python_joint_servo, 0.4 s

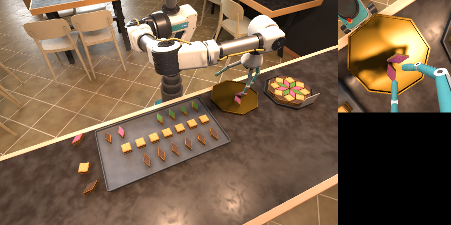R joints 112 7 -90 84 -77 93 -128, 485 133 75, 0 0 -100, 90 43 0, 112, tips 0 -138 177, 21 12 200, -21 12 200. Torso joints 241. Base. Camera 950 -452 721, -59 26 -77, 44 90 -4
arm.servo_j([1.955, 0.126, -1.568, 1.469, -1.339, 1.629, -2.240])
arm.gripper.move(0.112)
arm.move_thumb(0.000, -0.138, 0.177)
arm.move_index(0.021, 0.012, 0.200)
arm.move_middle(-0.021, 0.012, 0.200)
torso.move(0.241)
base.move(0.000, 0.000, 0.000)

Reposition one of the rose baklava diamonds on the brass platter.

arm.servo_j([1.904, 0.093, -1.535, 1.472, -1.387, 1.643, -2.836])
arm.move_thumb(0.000, -0.137, 0.178)
arm.move_index(0.020, 0.012, 0.200)
arm.move_middle(-0.021, 0.013, 0.200)
